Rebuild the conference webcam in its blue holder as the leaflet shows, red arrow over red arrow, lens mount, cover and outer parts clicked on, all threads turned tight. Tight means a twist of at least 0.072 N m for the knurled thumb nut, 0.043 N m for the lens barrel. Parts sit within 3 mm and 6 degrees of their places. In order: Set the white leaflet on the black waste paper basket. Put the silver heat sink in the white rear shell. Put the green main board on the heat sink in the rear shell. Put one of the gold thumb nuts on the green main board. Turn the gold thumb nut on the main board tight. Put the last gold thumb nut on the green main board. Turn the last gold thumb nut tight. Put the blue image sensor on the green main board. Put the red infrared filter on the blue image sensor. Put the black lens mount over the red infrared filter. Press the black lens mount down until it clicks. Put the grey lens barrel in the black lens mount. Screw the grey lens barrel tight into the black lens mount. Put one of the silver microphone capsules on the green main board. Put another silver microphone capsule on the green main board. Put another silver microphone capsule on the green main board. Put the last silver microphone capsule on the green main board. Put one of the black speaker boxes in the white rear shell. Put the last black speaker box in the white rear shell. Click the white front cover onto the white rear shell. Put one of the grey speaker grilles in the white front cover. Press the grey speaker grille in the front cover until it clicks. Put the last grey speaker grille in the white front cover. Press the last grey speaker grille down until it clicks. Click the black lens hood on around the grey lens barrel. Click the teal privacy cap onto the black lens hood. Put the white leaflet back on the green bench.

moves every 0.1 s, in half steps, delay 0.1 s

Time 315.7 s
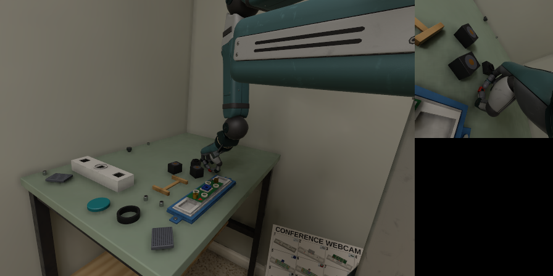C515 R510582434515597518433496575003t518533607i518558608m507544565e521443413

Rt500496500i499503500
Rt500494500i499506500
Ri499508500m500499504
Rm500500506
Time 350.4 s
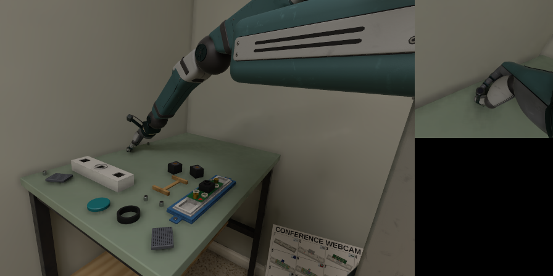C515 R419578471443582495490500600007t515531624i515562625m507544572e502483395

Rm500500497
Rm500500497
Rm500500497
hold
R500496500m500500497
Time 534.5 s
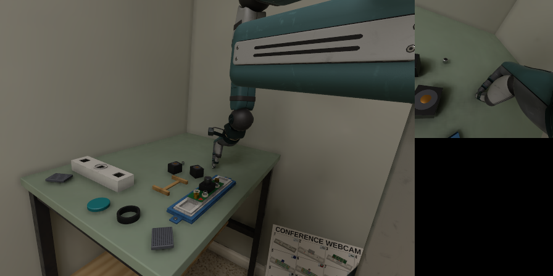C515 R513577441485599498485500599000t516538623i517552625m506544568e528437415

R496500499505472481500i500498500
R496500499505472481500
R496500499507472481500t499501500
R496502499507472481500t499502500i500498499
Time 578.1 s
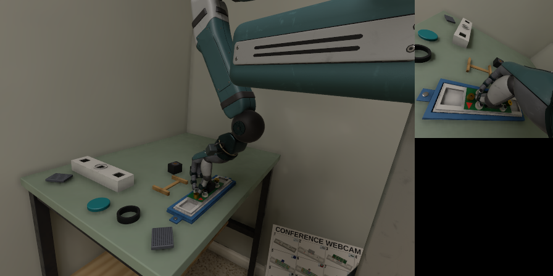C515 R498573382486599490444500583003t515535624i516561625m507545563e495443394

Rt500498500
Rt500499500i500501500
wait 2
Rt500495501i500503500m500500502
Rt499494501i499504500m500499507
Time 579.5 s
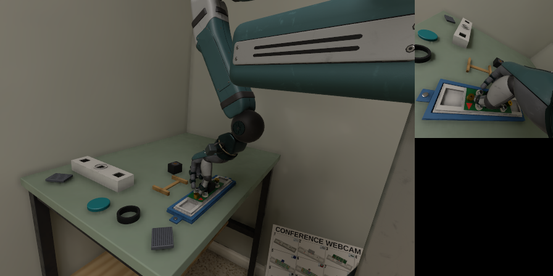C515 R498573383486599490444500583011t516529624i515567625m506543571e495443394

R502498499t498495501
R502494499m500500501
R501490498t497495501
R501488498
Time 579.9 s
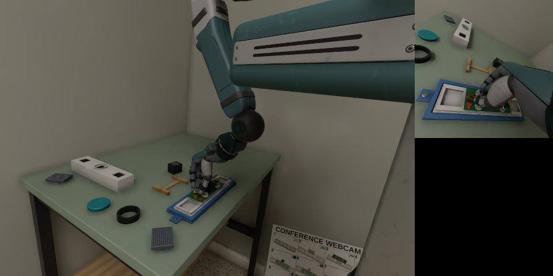C515 R498572383486599490444500583013t516527624i515567625m506543572e495442394

R500484500t499499500
R499480502t501502500m500500501
R500484500t501503500m500500502
R500492500
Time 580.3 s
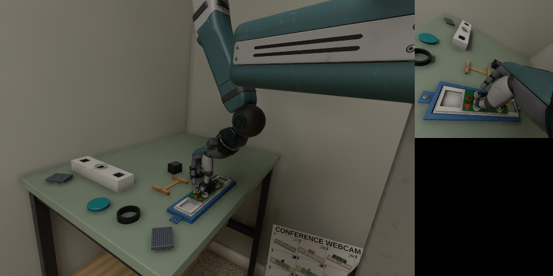C515 R498568383486599490444500583015t514525625i515567625m506543572e495438393

hold
hold
hold
R496494509502498499500
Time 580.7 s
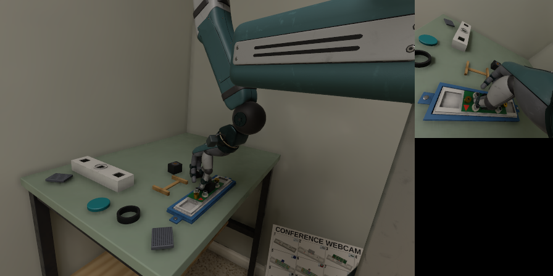C515 R498568383486599490444500583013t515527625i515567625m506543574e495438393

R488490522503496497500
R477494539505496495500
R468498558508492494500t500494500i500506501
R460500572509490490500t500489500i500511501
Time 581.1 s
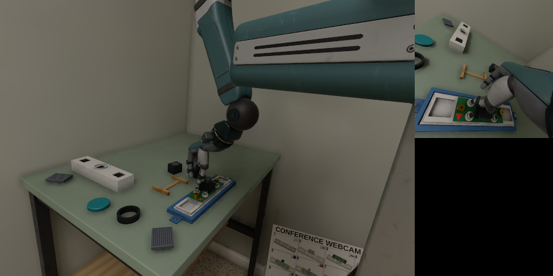C515 R495567389489599493441499581013t515527625i515567625m506543574e497434394

R456502581509488488500
R455502585509486488500i500505500
R455502585511486489500t501498500
R455500583511486489500
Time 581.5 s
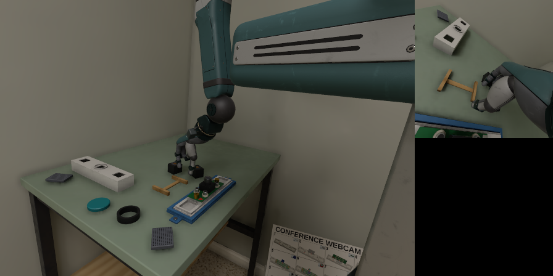C515 R484568409499600500433499574029t515516625i515577626m506543574e501427396

R459500576509486490500
R467500564506488491500
R474502551506490493500
R483504535505494495500
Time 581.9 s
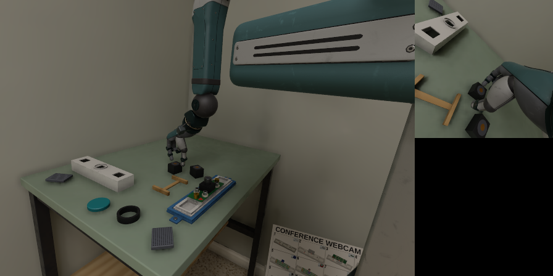C515 R477568422505600505427500568029t515516625i515577626m506543574e503427397

R491508518502496499500
R496506507
hold
R500500500500500500500
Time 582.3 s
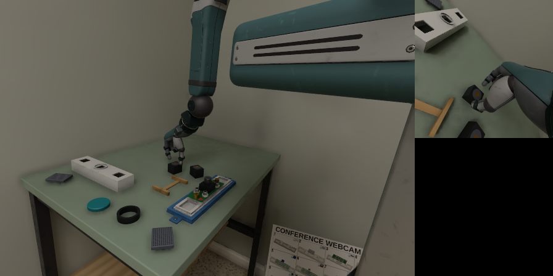C515 R475569426507599507425500566029t515516625i515577626m506543574e503429398

R502500501
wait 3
R501512502
R503526503502498499500
R501530502
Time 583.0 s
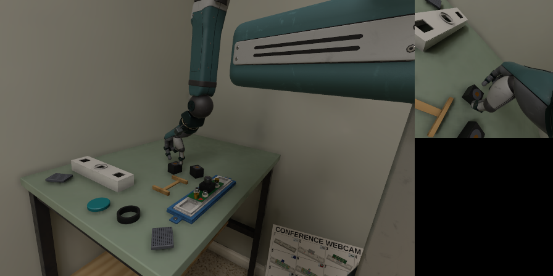C515 R476571426507599508425500566029t515516625i515577626m506543574e503431399

R500524500
hold
R500502500
hold
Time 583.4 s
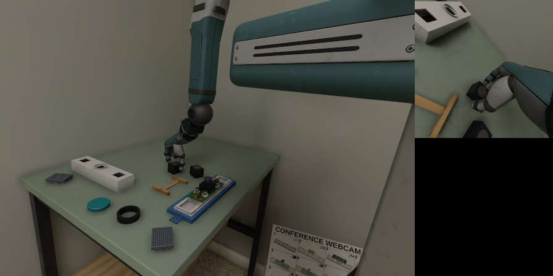C515 R476575426507599508424500565029t515516625i515577626m506543574e502434399

Rt500507500i500494500
hold
Ri500494500
Rt500506500i500494500
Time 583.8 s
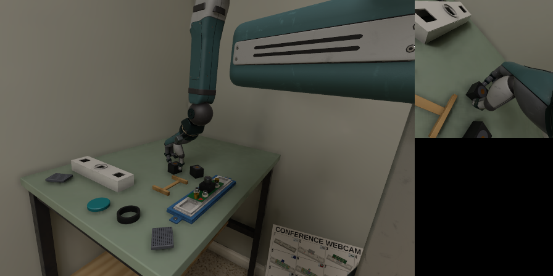C515 R476575426507599508424500565020t515522625i515572626m506543574e502434399

Rt500504499i500495499
Rt500507498i501492498m500500498
Rt501511497i502489497m500500497
Rm500500497
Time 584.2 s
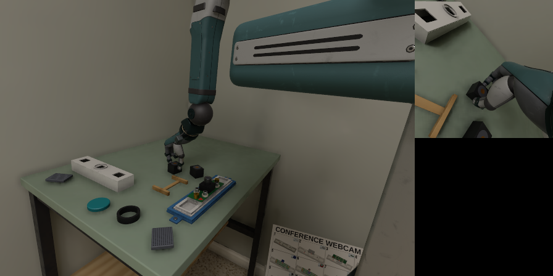C515 R476575426507599508424500565017t515524624i515569625m506543572e502434399

R500500500498504501500i501490498m500500497
R501500502495510505500m500500497
R501500502492514506500m500500497
R501500502492518508500
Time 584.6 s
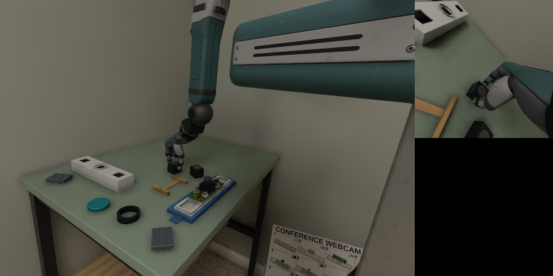C515 R476575426505600505428500569016t516525624i515569625m506543569e503434399

R502500501491520510500m500500497
R502500501492516508500
R502500501495510505500
Rm500501497
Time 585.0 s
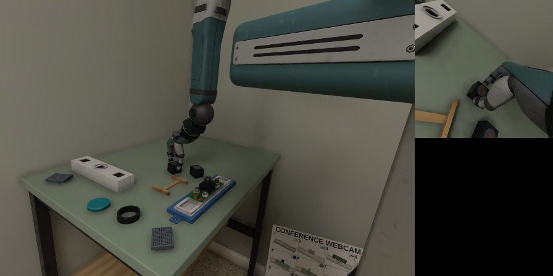C515 R476575426500600499437501577016t515525624i515569625m506543566e503435400

R500500500499502502500
hold
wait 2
Rt500505499i500495499
Rt499500500i500499500
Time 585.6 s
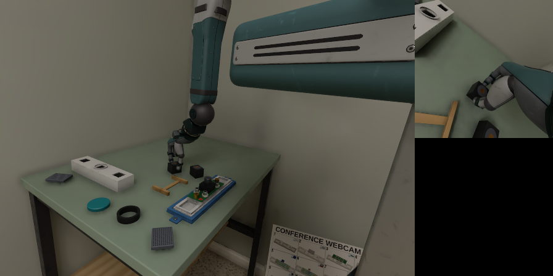C515 R476575426499600499438500578017t515525624i515569625m506544563e503435400

Rt500498500i500502500
Rt500496500i500504500
Rt500496500i500504500
Ri500504500m500500501
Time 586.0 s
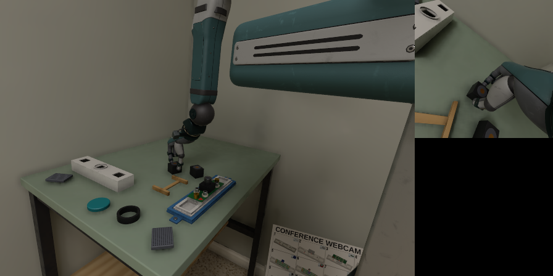C515 R476575426499600499438500578022t515521624i515572625m506544563e503435400

Rm500499505
Rm500500506
Rm500500506
Rm500500506
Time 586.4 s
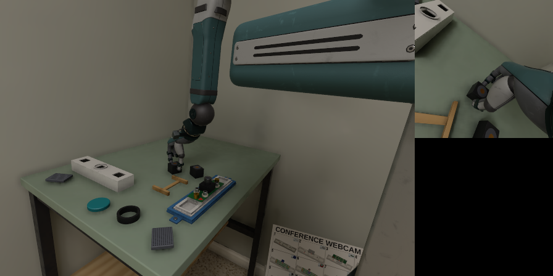C515 R476575426499600499438500578025t515519624i515575625m506544569e503435400

hold
Rm500500503
hold
Rm500500501
hold
Rt500505500i500494500
hold
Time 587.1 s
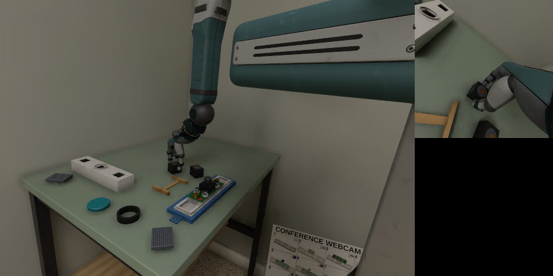C515 R476575426499600499438500578025t515519624i515575626m507543574e503435400

Ri500494500
Rt500504500i500496500
Rt500501500
Rt501505499i501493498m500500499
Rt501509498i502490497m500500497
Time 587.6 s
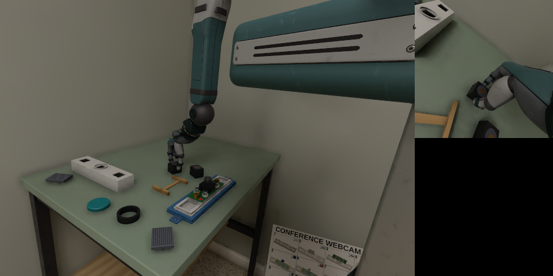C515 R476575426499600499438500578018t515523625i515570626m507543574e503435400

Rt501510498i502490498
Rt500511498i501490498m500500497
R498500499m500500497
Rt501511498m500500497
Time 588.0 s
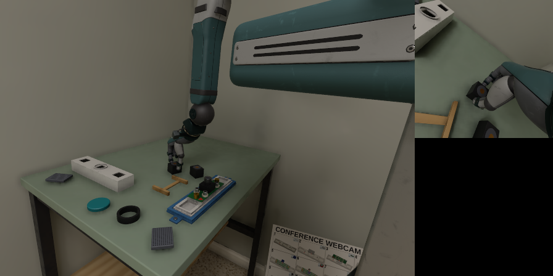C515 R476575426499600499438500578017t515524624i516568625m507544570e503435400

R500500500m500500497
hold
R500490500m500500497
R500470500
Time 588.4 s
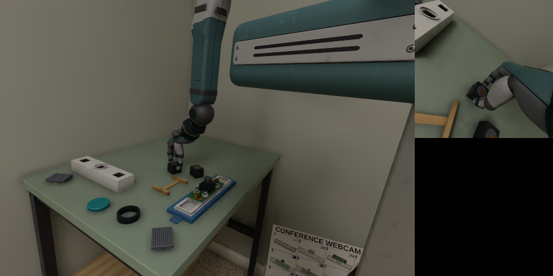C515 R476574426499600499438500578017t515524624i515568625m507544567e503434400

R501452496m500500497
R505442489500498500500
R509452473500496500500
R515474450500494500500m500501499
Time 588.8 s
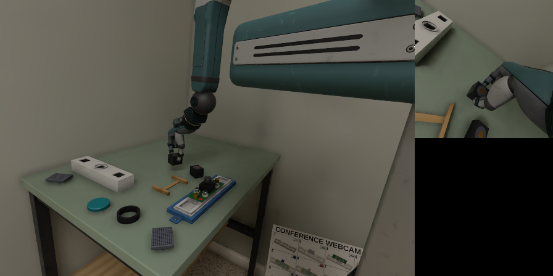C515 R476564425498600499437500578017t515524624i515568625m507544564e505426398

R523490428498492499500
R527498412498492499500
R529500404498490499500
R530502402500488500500
